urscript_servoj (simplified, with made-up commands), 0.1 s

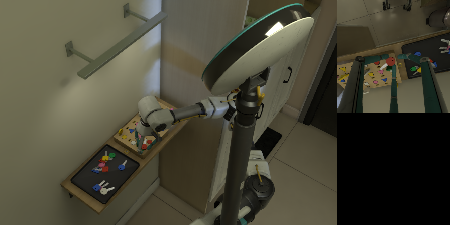R joints 99 37 -80 116 92 -96 17, 567 -71 84, 13 4 -99, 47 88 10, 31, tips 0 -23 200, 17 10 199, -19 12 199. Torso joints 299. Base. Camera -318 538 1514, 51 -43 -74, -62 -78 3
servoj([1.7352, 0.6403, -1.3988, 2.0173, 1.6102, -1.6798, 0.3005])
rq_move(210)
set_thumb([0.000, -0.023, 0.200])
set_index([0.017, 0.010, 0.199])
set_middle([-0.019, 0.012, 0.199])
set_torso([0.299])
set_base([0.000, 0.000, 0.0000])

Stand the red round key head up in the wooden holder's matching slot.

servoj([1.6952, 0.7889, -1.3786, 2.2361, 1.3503, -1.5602, 0.8378])
rq_move(214)
set_thumb([0.000, -0.021, 0.200])
set_middle([-0.017, 0.010, 0.199])
set_base([0.000, 0.000, 0.0001])
